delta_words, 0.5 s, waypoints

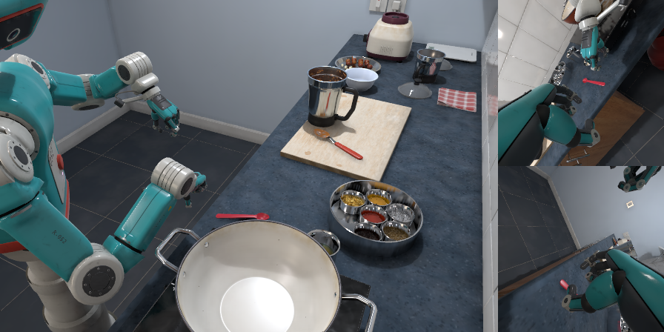R -126 559 628, 8 99 12, 12 -13 98, 16, tips 10 13 72, 11 49 73, 4 29 49, -7 27 44, -14 26 39. L -194 473 753, 0 100 -1, -85 0 52, 16, tips 10 -13 72, 11 -48 73, 4 -29 49, -6 -27 43, -14 -26 39. Camera 655, 0 60 80, 100 0 0

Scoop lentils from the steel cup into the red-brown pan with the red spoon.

R right 76 down 67 away 37 tipnear 5 ccw 2 tipleft 4t501500500i500500500m500500500r500500501l500500500 L near 1 tipaway 0 close 1t501500500m500500500l500500500
